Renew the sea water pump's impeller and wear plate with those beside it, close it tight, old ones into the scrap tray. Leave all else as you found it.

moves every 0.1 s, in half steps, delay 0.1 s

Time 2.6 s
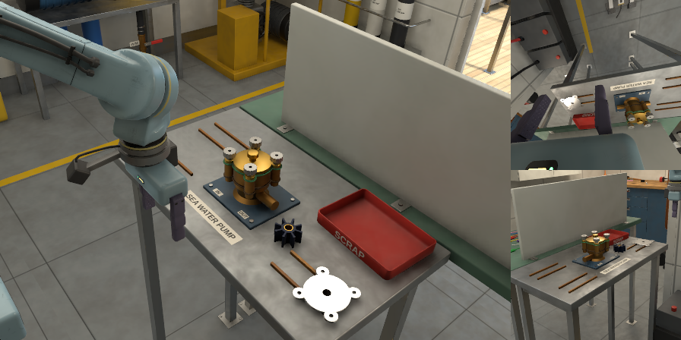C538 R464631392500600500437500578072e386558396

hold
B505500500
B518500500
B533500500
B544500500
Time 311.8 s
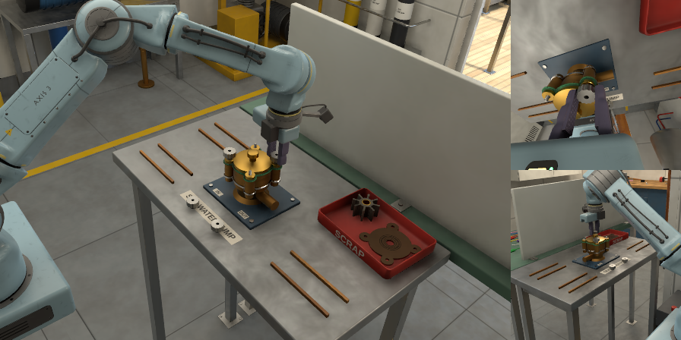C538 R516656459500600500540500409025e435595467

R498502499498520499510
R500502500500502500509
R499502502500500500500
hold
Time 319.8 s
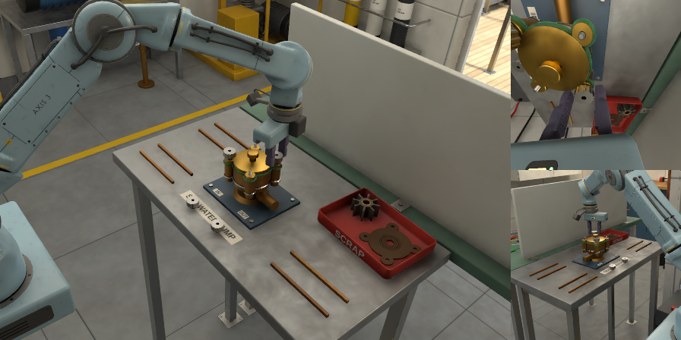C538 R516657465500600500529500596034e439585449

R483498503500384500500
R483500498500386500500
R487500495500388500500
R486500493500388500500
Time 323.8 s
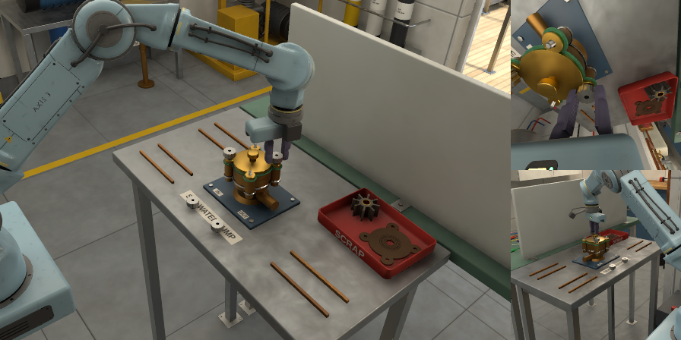C538 R518657462500600500598500519024e438588455

R499502488500610500500
R497502492500592500500
R496502494500574500500
R497502496500554500500
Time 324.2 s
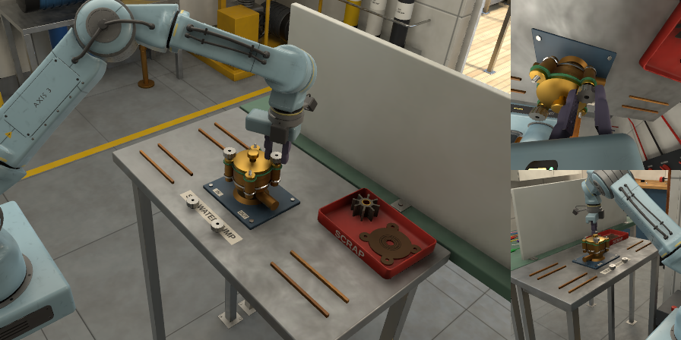C538 R517657460500600500587500450024e437591461

R497502496500536500500
R498502499500518500500
hold
hold
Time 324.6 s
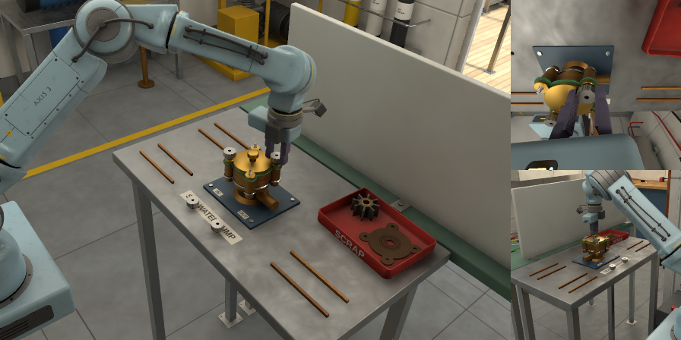C538 R517657460500600500578500437024e437592463

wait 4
R500502500500502500510
R500502500500500500509
hold
hold
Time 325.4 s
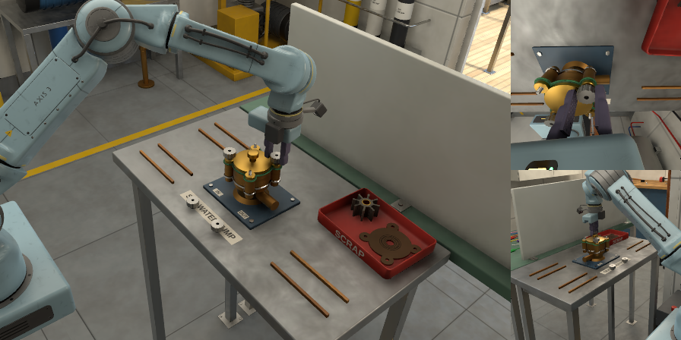C538 R517657460500600500578500437034e437592463

hold
hold
R501480498
R499462493500496500500
R479460476500474500500
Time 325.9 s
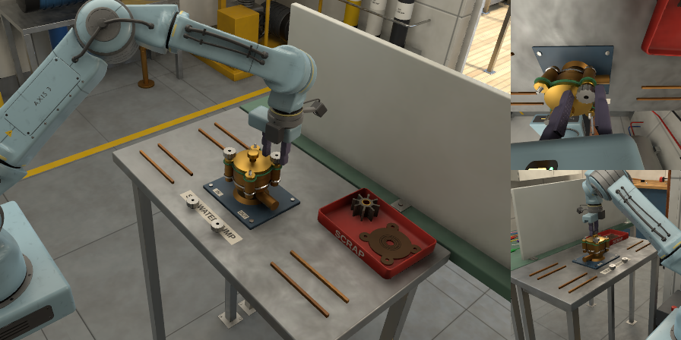C538 R517653459500600500578500438034e436590461

R455474461500448500500
R432486448500428500500
R422496442500416500500
R417502438500410500500
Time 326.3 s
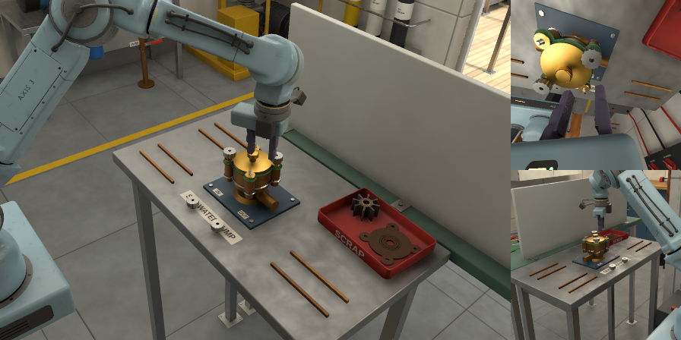C538 R506650450501600500597500475034e425576452

R421510440499408502500
R438540450499410502500
R458572468499418502500
R479590485497438501500
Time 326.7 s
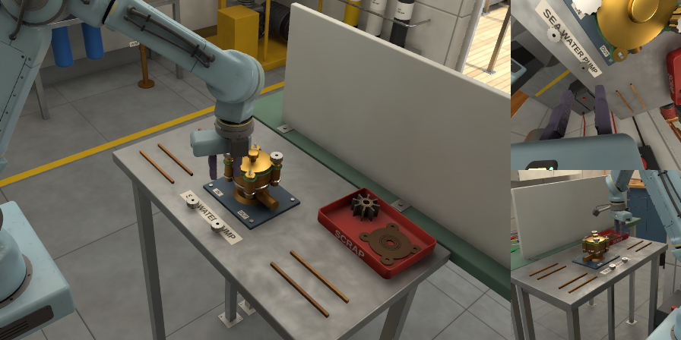C538 R491656439500600500591500542034e419568441

R495590497498464499500
R500574500500484500500
R501550498
R498526499500500500500
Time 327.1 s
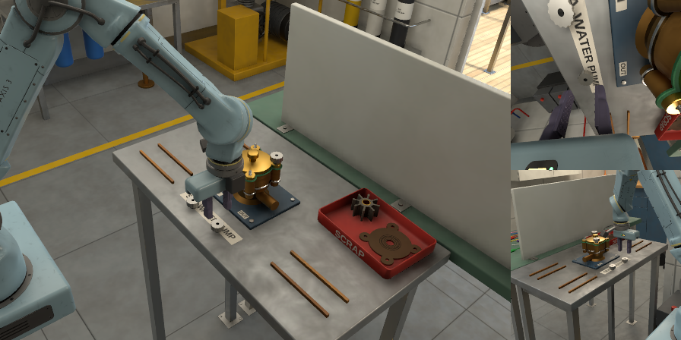C538 R489673437500600500578500563034e426572442

hold
hold
hold
hold
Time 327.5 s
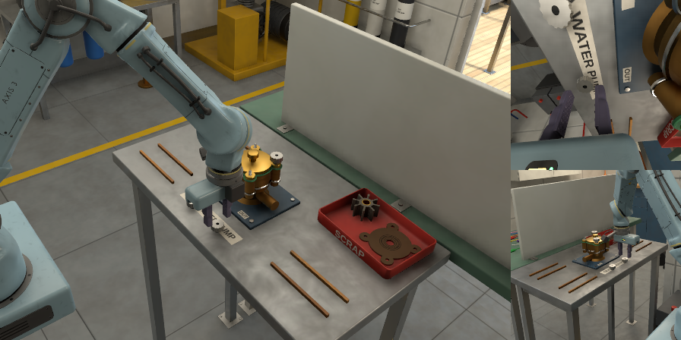C538 R489675437500600500578500563034e426572442

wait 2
R500514500
R501526498500500500496
R499528497
R496522495
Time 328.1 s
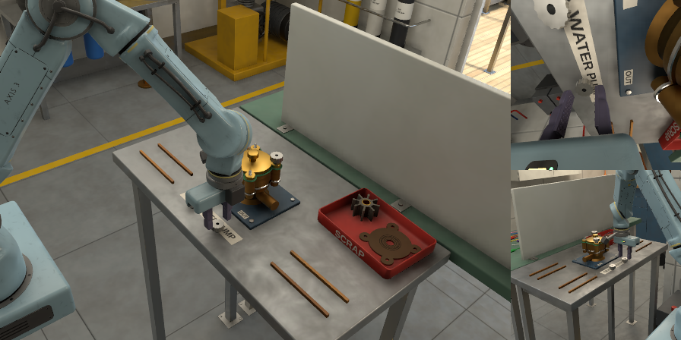C538 R489679437500600500578500563034e429574443

R495512497
hold
hold
R500500500500500500488
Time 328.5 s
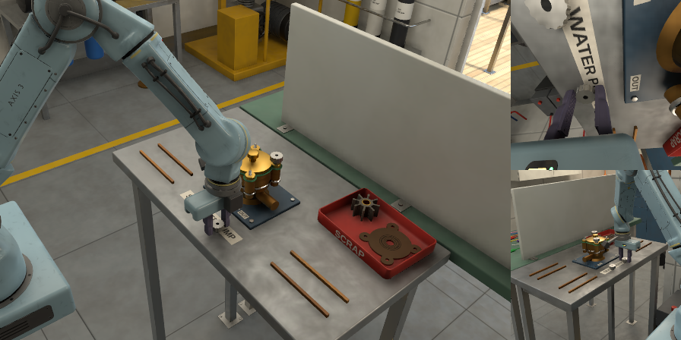C538 R489681437500600500578500563030e429574443

hold
hold
hold
hold
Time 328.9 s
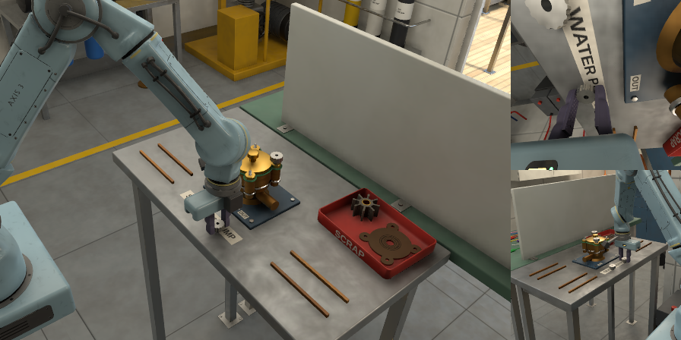C538 R489681437500600500578500563025e429574443

R500500500500500500490
hold
hold
R500476500
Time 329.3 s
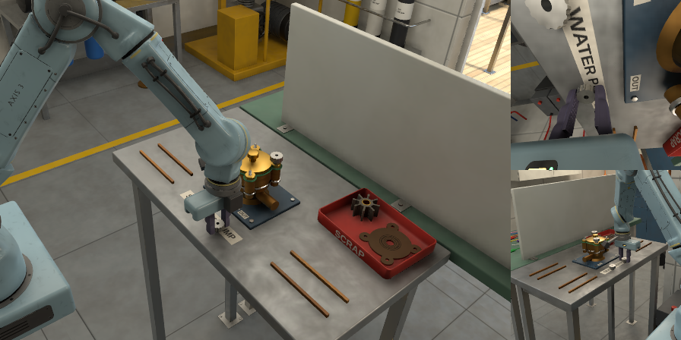C538 R489681437500600500578500563025e429574443

R500450500500498500500
R500422500500488500500
R502404501500474500500
R500398500500444500500
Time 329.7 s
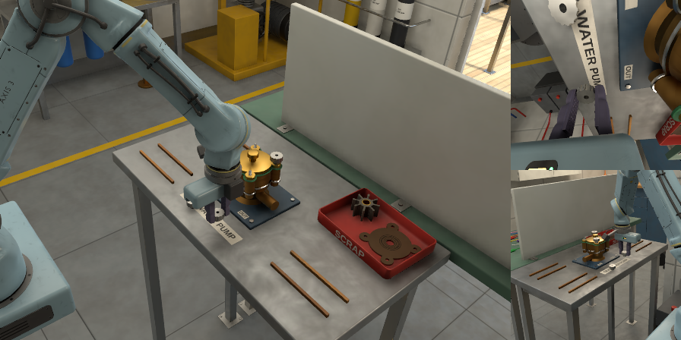C538 R489668437500600500573500568025e421568439

R501402503500414500500
R504426505500400500500
R509452509499396502500
R512478513499394502500
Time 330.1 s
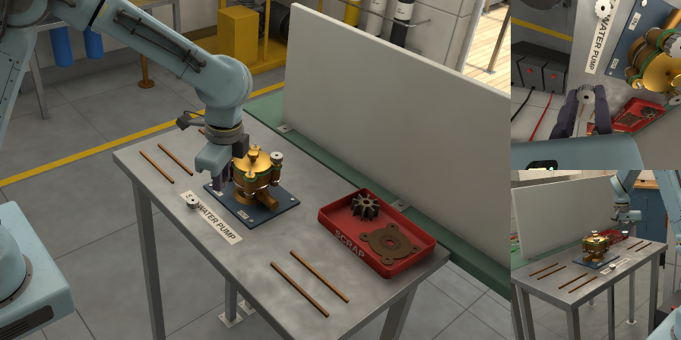C538 R489650437500600500517500599025e416564431

R513494514500396500500
R515500514500394500500
R514500516500394500500
R514500516500396500500
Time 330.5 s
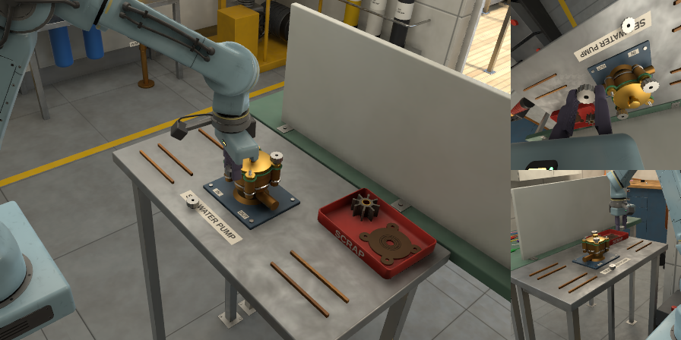C538 R492648440500600499441500581025e419565428

R512500515501394498500
R513500514503396499500
R515500514500394500500
R515502514500396500500
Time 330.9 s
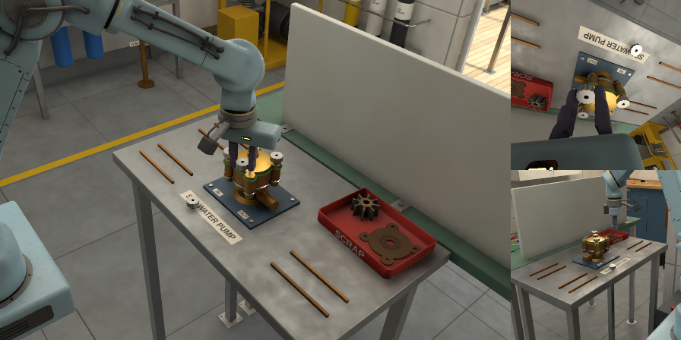C538 R495648444500600500401500513025e423566425

R512500515500396500500
R513500514500398500500
R513506514500404500500
R509522509500434500500
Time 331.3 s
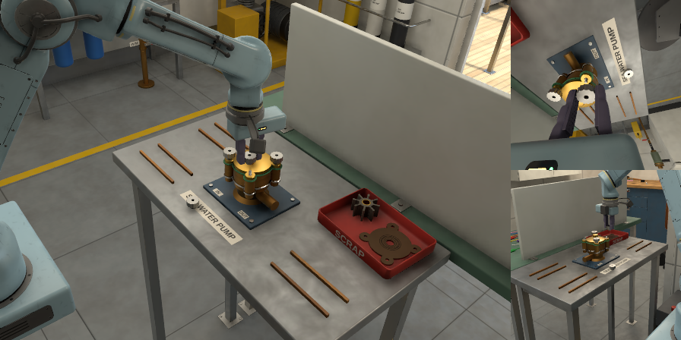C538 R498648447500600499421500439025e427568422

R504532505500466500500e513510505
R503524504502486501500
hold
hold
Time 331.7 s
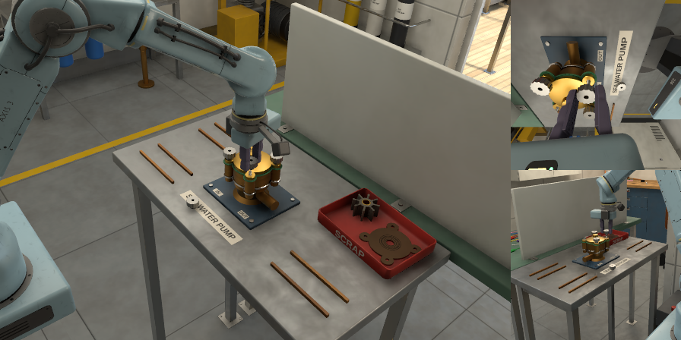C538 R500653448500600500439500421025e429570423

hold
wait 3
R498500499
R497502501
R497504501
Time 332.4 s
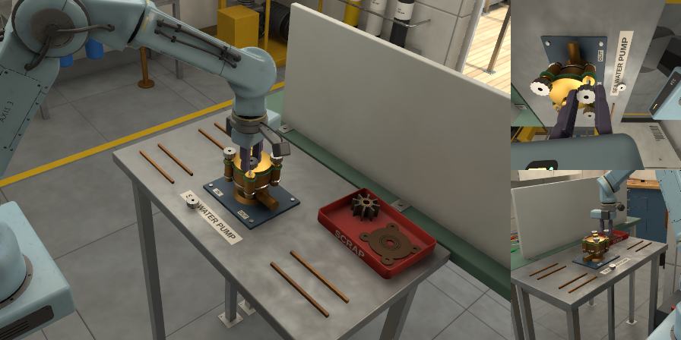C538 R499653448500600500438500421025e429569423

R500508500
R500508500
R500508500
R500508500
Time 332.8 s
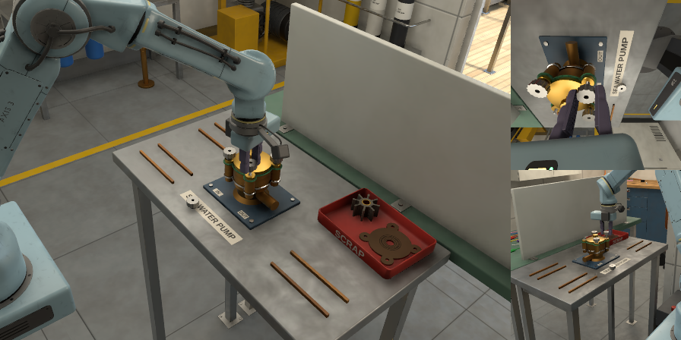C538 R499655448500600500438500421025e430570423

R500508500
R500506500
hold
hold
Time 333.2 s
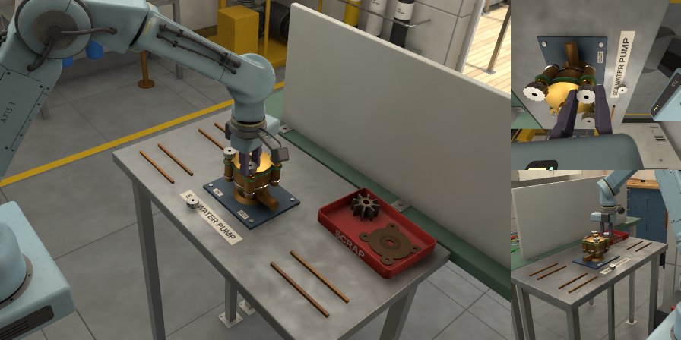C538 R499656448500600500438500421025e430570423

R498502504498546499500
R496502507500590500500
R495502509500606500500
R497502510498604499500
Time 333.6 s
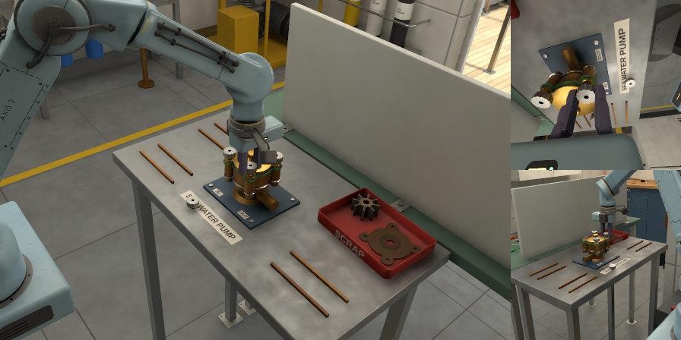C538 R498656449500600500411500455025e429570427

R499502511498608499500
R502502510500608500500
R504502509500606500500
R506502510500610500500
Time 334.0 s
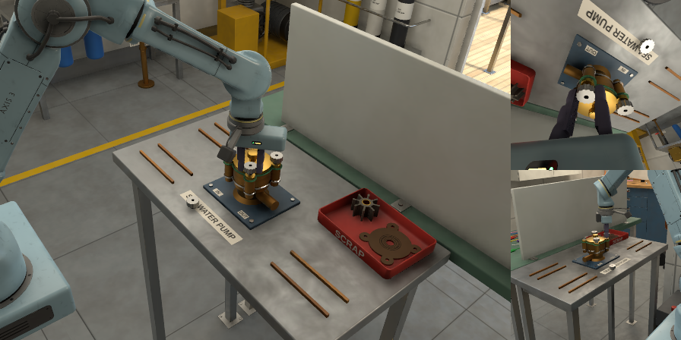C538 R498656452500600500406500534025e427570433

R507502508500612500500
R511502505500612500500
R512502504500612500500
R511502501500612500500e500514540
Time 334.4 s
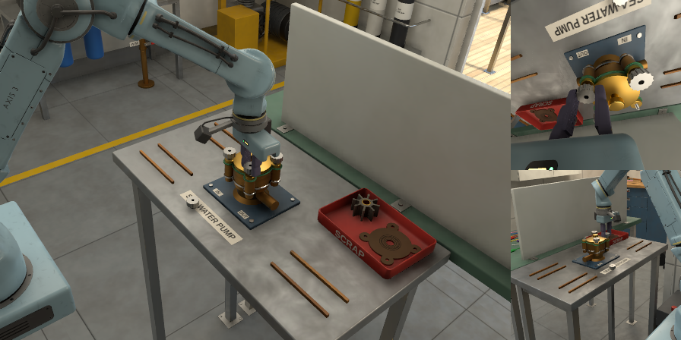C538 R500656454500600500463500593025e427572440

R512502499500616500500
R511502496500616500500
R510502494500616500500
R509502491500618500500
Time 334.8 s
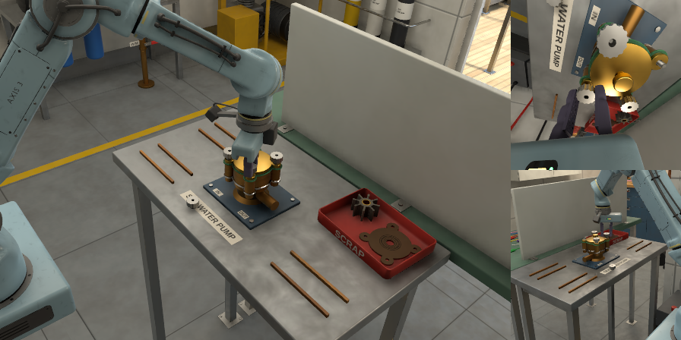C538 R503656453500600500548500588025e427576449

R507502490500618500500
R504502488500616500500
R502502487500618500500
R499504488500616500500e499526547
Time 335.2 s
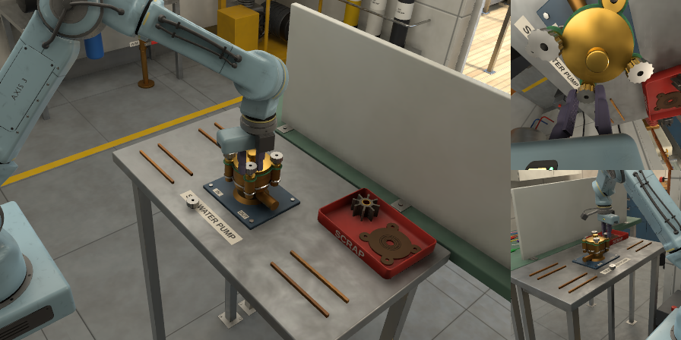C538 R504656451500600500599500517025e427580457

R496504489500616500500e495528549
R494504490500616500500e496530547
R493504492500616500500e495534549
R490504493500616500500
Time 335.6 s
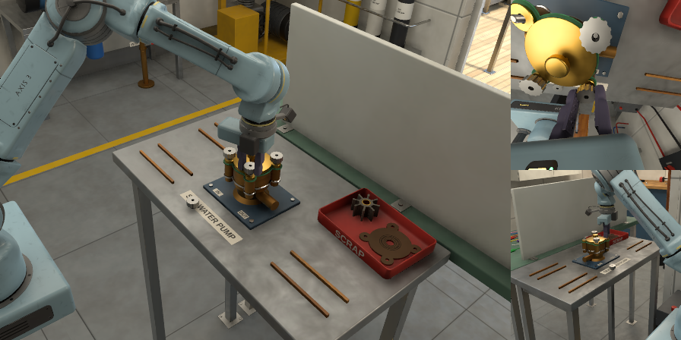C538 R503656448500600500575500434025e426586467

R491504495500602500500
R495502497500556500500
R500504500498518499510
R500504500500504500509
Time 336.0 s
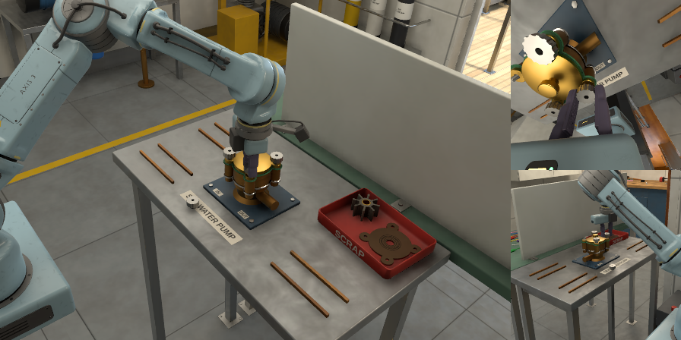C538 R502656448500600500526500403025e425591473

R500502500500500500500
hold
R502500501500484500500
R509500500500440500500
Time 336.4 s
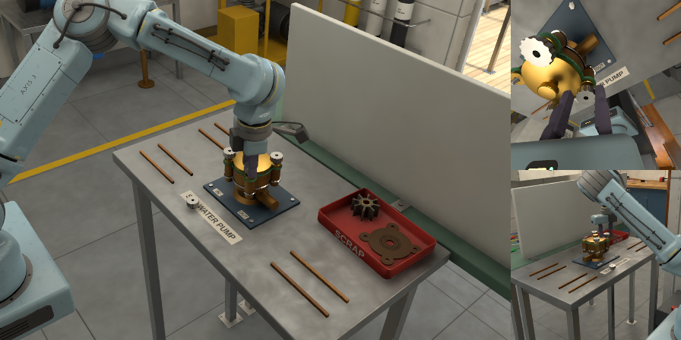C538 R502657447500600500530500405034e426591472

R515498501500400500500
R515498505500384500500
R510498512500384500500
R505498516500384500500
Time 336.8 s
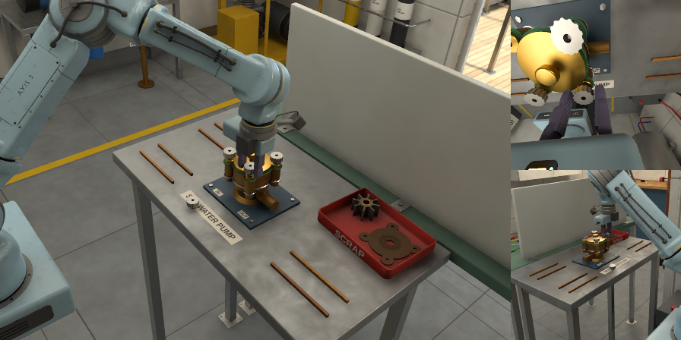C538 R505656448500600500585500447034e427583462

R503500515500384500500
R501500516500382500500
R496500516500384500500
R493498514500384500500
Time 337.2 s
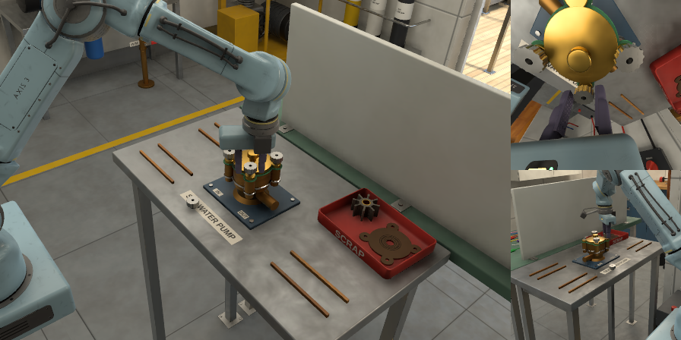C538 R505656452500600500594500533034e428578453

R489500512499384502500
R487500509500384500500
R486500506500384500500
R483500503500384500500
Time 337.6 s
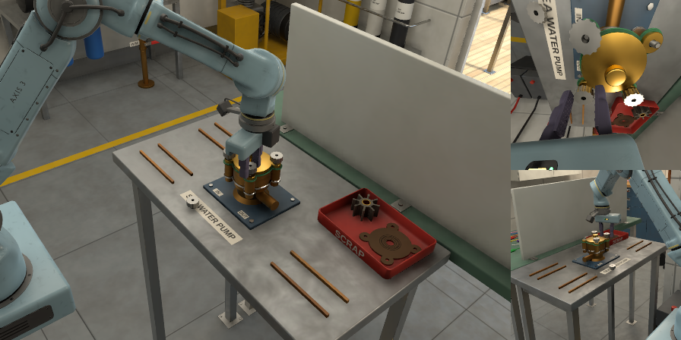C538 R503656454500600500534500594034e428574445

R484500501500384500500e494486472
R484500496500386500500
R485500495500388500500
R489500490500390500500
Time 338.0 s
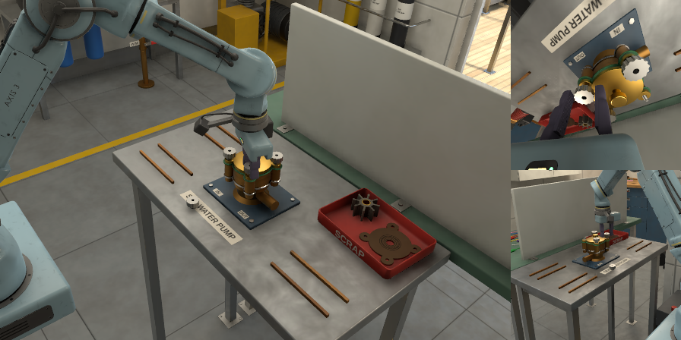C538 R499656454500600500449500586034e427571438

R491500487500390500500
R494500486500392500500
R497498485500394500500
R498500486500394500500
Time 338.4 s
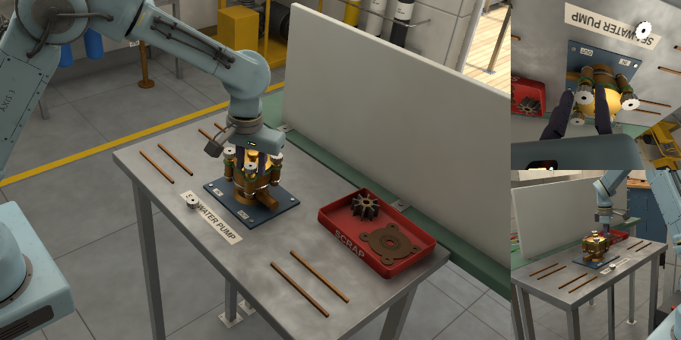C538 R497656451500600500402500520034e427569430

R501500485500394500496
R506500488500396500500
R511500492500396500500
R512500495500414500488
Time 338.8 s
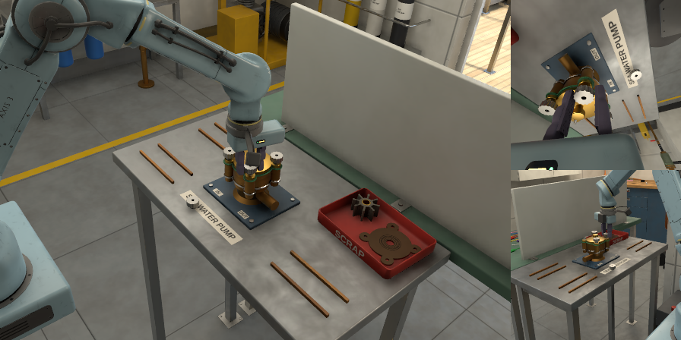C538 R498656448500600499424500435030e429570424

R506500496500456500500
hold
hold
hold
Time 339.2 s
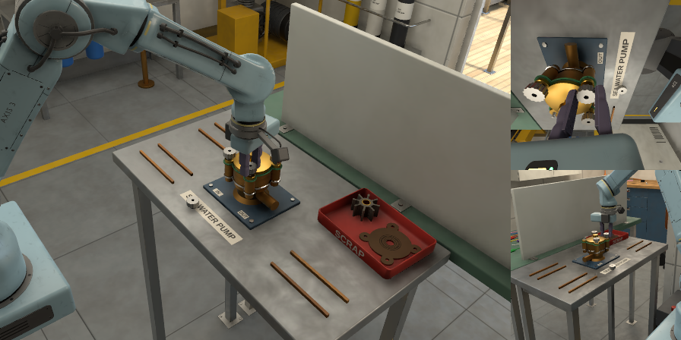C538 R499656448500600499439500421025e430570423

R500500500500500500490
hold
hold
R496500503502546501500
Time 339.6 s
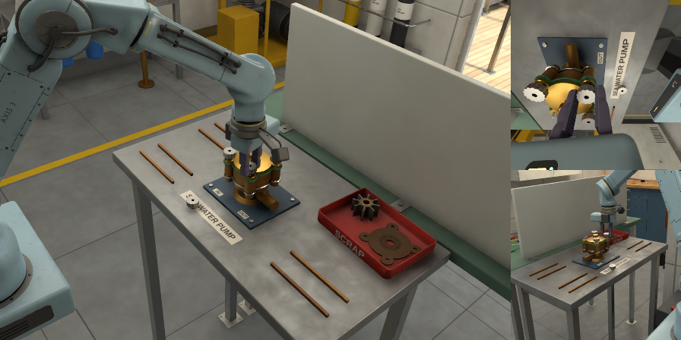C538 R499656448500600499439500421025e430570423

R494500508502592501500
R495500509500604500500
R497500510498604499500
R499500511498608499500
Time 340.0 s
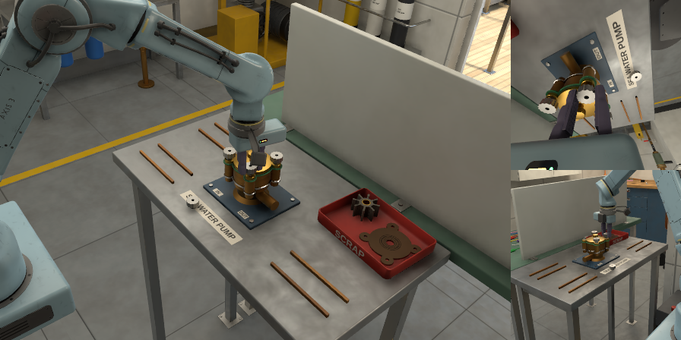C538 R498656450500600500401500484025e428570428

R501500512500606500500
R504500511500606500500
R506500510500608500500e494506538
R507500508500610500500
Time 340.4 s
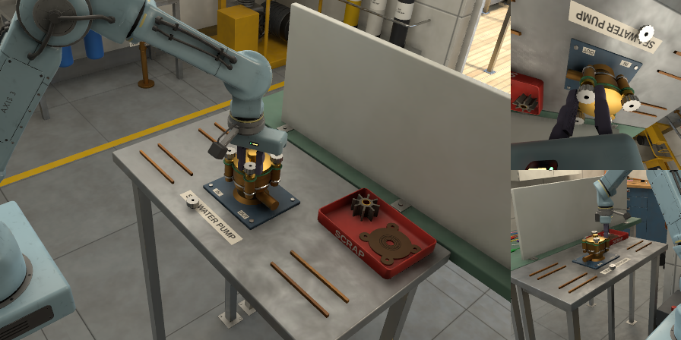C538 R499656452500600500415500553025e427571435

R510500507500610500500
R511500505500610500500
R513502502500614500500
R512502499500614500500
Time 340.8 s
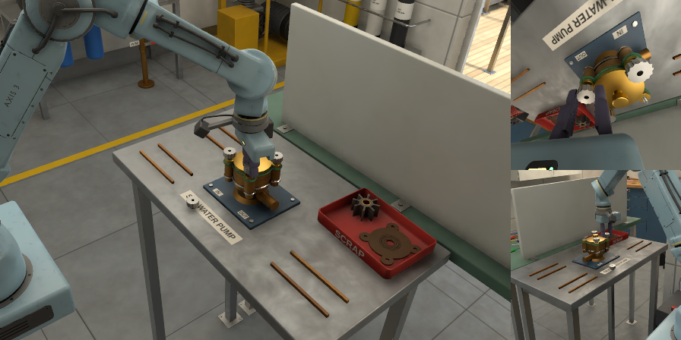C538 R501656454500600500484500599025e427573442

R513502497500618500500
R512502495500618500500
R509502491500616500500
R507502490500616500500e499522542
